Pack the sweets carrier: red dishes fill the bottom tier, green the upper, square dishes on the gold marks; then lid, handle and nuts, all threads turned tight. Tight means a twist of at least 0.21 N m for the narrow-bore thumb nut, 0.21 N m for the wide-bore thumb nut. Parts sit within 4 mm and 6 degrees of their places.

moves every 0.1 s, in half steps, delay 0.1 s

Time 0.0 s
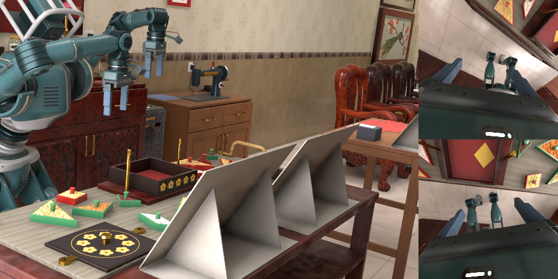C514 R436584675500600500473500404110e388541619 L457563764501600499473500404110e416520827

hold
R500494500 L500496500
R500482500e500482500 L500482500e500482500
R500466500e500464500 L500466500e500464500
R500454500e500454500 L500452500e500454500
R500446500e501454502 L498446501e499454498
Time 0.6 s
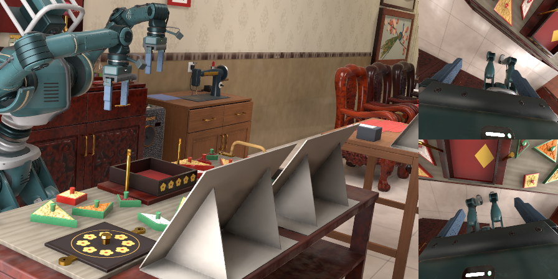C514 R436577675500600500472500404110e388535619 L457556764501600499473500404110e416514827

R500450500e501456502 L500450500e499456498
R500458500e500458500 L500458500e499458498
R500462500e500460500 L500462500e500460500
R500460500e500460500 L500462500e500460500
R500468500e499462498 L500468500e501462502
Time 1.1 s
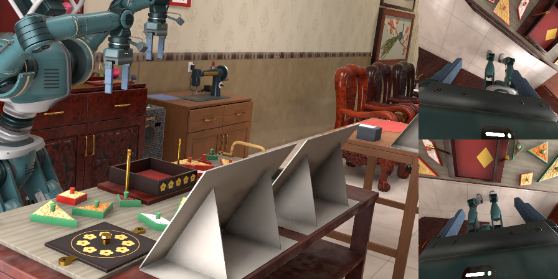C514 R436566675500600500473500404110e388525619 L457545764501600499473500404110e416504827

R500482500e501474497 L500482500e502472503
R500496500
hold
hold
hold
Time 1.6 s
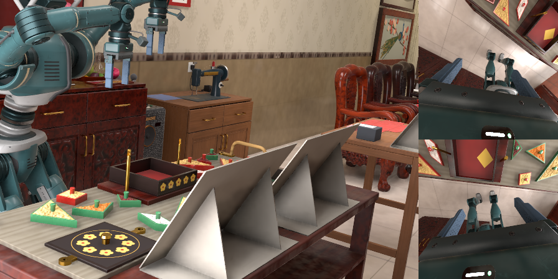C514 R436563675500600500473500404110e388520619 L457542764501600499473500404110e416499827

hold
B504502494
B513506480
B524512463
B534516448
B541518438
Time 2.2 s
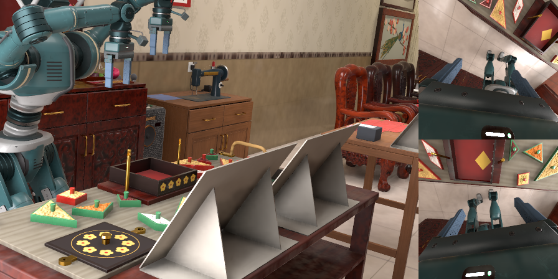C514 R438562671500600500467500406110e387520618 L463541759501600499468500405110e426499824

B544519434
B542519436
B537517443
B527512457
B517507473
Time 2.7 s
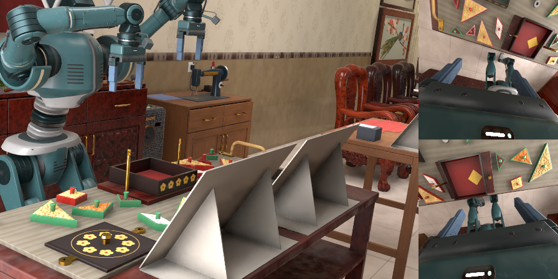C514 R446563655500600500446500416110e383520614 L491542734500600499447500415110e469499806

hold
hold
hold
hold
hold
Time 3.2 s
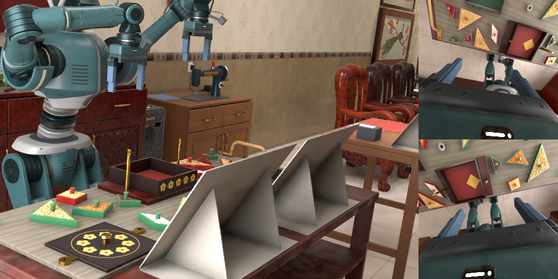C514 R446563651500600500443500418110e382520614 L495541729501600499443500418110e477499801

hold
hold
hold
E512505
E534515
E558525
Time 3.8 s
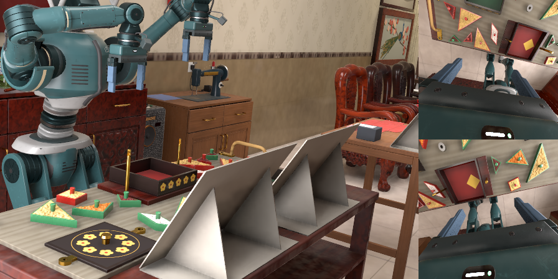C514 R446563651500600500443500418110e382520614 L495541729501600499443500418110e477499801

E565528
E550521
hold
hold
hold
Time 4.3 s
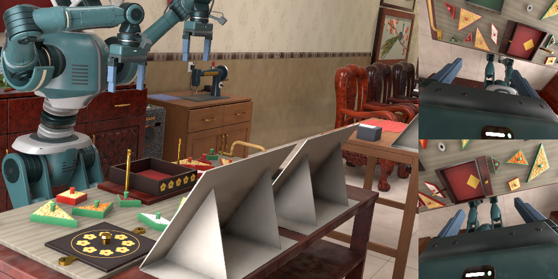C514 R446563651500600500443500418110e382520614 L495541729501600499443500418110e477499801

hold
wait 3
L501500502
L507498507499498498500
L514496517498494497500
L524492527498492497500e489502522
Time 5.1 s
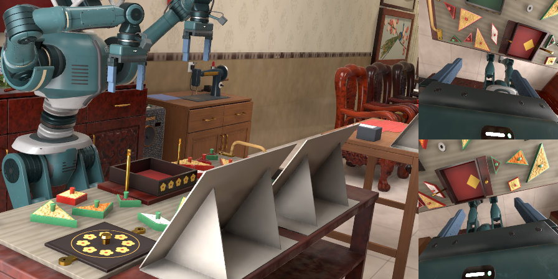C514 R446563651500600500443500418110e382520614 L496541730501600499444500417110e476499803

L531492537497490495500e485502527
L535490546497486495500e485506537
L540490557495482493500e482512544
L545492568494482495500e479518551
L546494577492480496500e477524555
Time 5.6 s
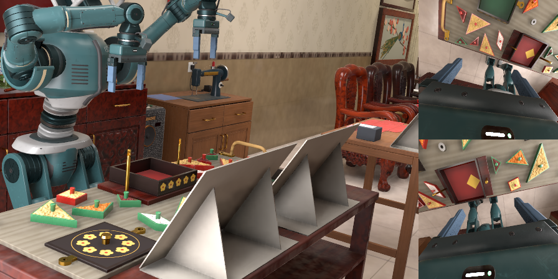C514 R446563651500600500443500418110e382520614 L504539740506600496454499411110e473501811

L545500583492480496500e478528556
L544508588492478496500e478536559
L542516592492478499500e480544558
L540526592490480500500e481554557
L537538589490484502500e486562554
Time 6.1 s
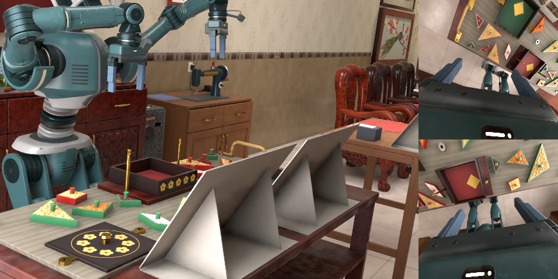C514 R446563651500600500443500418110e382520614 L516540763510599489471492405110e467510826

L532552580489486505500e492568547
L528562568490488507500e496570539
L525570553491492508500e503574529
L522576536491498508500e509576520
L520582518492502510500e515574511
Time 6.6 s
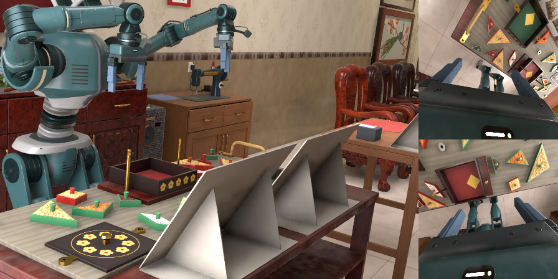C514 R446563651500600500443500418110e382520614 L525557785506597479484480403110e466533839

L517582500495508511500e526574499
L515578483497512509500e535572490
L513574466499514508500e538568481
L514564454499518506500e542558473
Re500500500 L513560445502522503500e544548465
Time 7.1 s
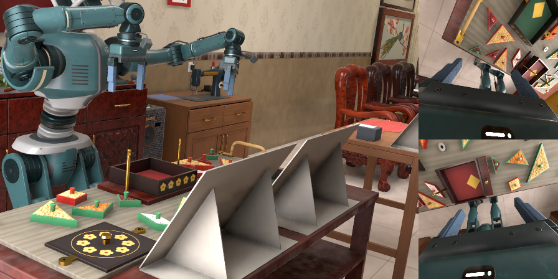C514 R446562651500600500443500418110e382520614 L529576782496596474478474406110e473548837

L511548439506524501500e546536458
L511538432508526497500e549526451
L510530430509526496500e545514452
L507520437511524495500e540504453
L508512441510522493500e537500452
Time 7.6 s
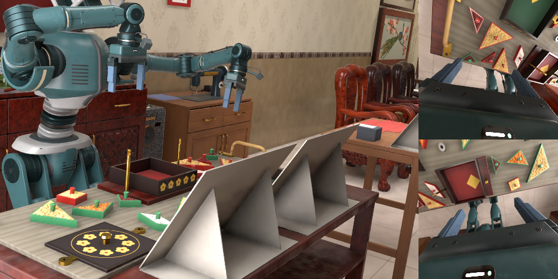C514 R446563651500600500443500418110e382520614 L532589766490598481458478412110e485557826

L508508445511520492500e531498457
L507504454511520492500e527492459
L506498459510518490500e524484464
L506494467510514490500e518482470
L505494472509512492500e517486471
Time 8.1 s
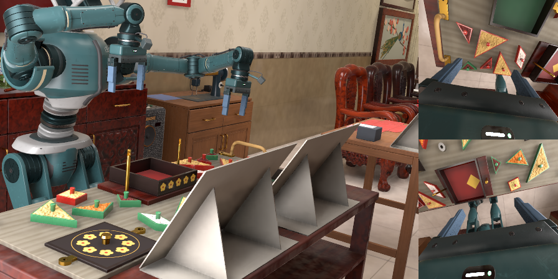C514 R446563651500600500443500418110e382520614 L534590751495600494440492420110e494555812

L504496478507510493500e513490476
L503496483505508494500e507496485
L502496489e506494488
L502498496502502499500
hold
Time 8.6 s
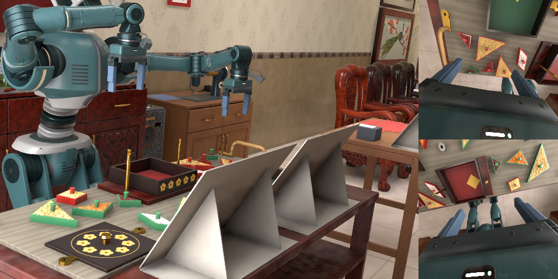C514 R446563651500600500443500418110e382520614 L535589747500600500434500425110e496553808

hold
R494510487500506500460 L500518500500500500460
R485522471500512500460 L500542500500500500460
R472542446500524500460 L499576498500500500460
R463558426500532500460 L499602498498500501460
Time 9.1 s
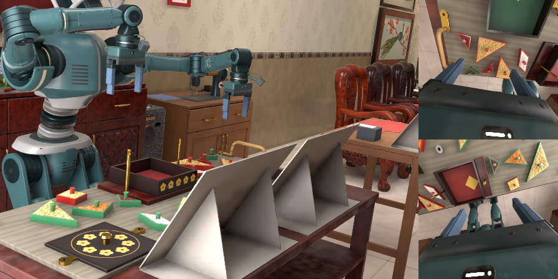C514 R444565648500600500439500421098e380521612 L535593746500600500434500425098e496554809

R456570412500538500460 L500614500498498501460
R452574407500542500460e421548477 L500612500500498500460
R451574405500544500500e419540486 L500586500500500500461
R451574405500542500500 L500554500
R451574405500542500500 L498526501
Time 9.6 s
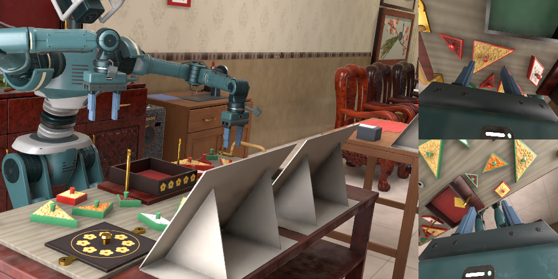C514 R432583625500600500415500447053e360533606 L535620746500600500434500425053e495562810

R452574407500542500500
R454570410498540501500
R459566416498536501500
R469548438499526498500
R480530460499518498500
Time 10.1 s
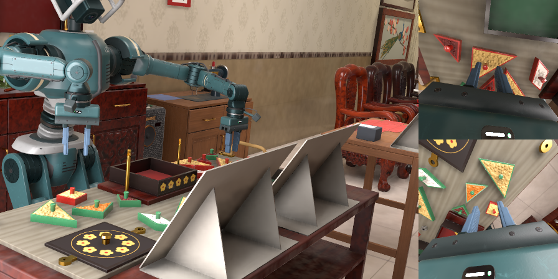C514 R420603601500600501402500481040e345544606 L535624747500600500434500425032e495563810

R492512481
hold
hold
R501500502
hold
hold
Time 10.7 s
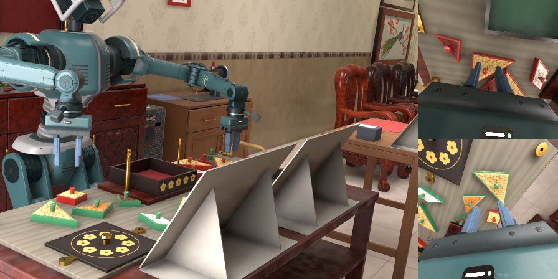C514 R417607596500600500401500489040e343546606 L535624747500600500434500425032e495563810

hold
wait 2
L488504511500498500500
L474510523
L469518529500498500500
L473522524500498500500
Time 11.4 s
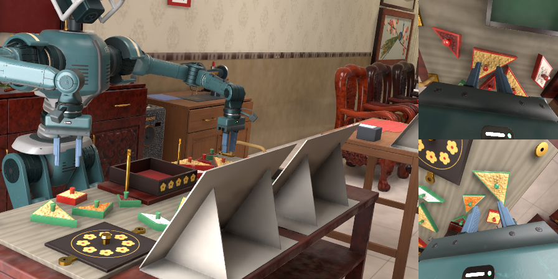C514 R417607596500600500401500489040e343546606 L531625750500600500435500424032e492563814

L483528514
L493530505
L498534501
L500534500e502502496
L500522500
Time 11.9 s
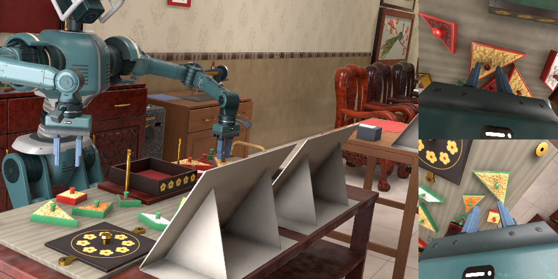C514 R417607596500600500401500489040e343546606 L528634752500600500436500424032e491564816

L502506499
hold
L500500500500500500468
hold
hold
hold
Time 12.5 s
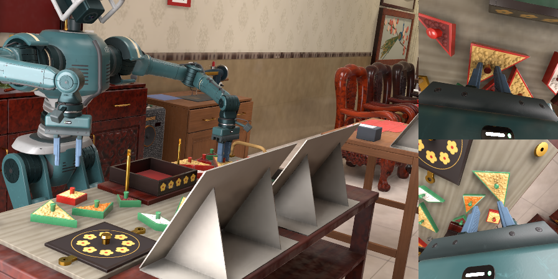C514 R417607596500600500401500489040e343546606 L529635752500600500436500424022e491564815

hold
hold
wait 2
L500482500
L500458500
L500422500
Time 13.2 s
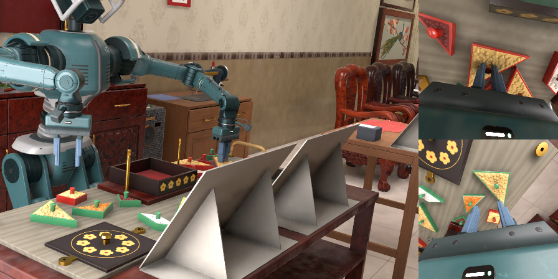C514 R417607596500600500401500489040e343546606 L529634752500600500436500424014e491564816

L501392502
L501374502
L498372497500502500500
L487388485500516500500
L473410465500534500500
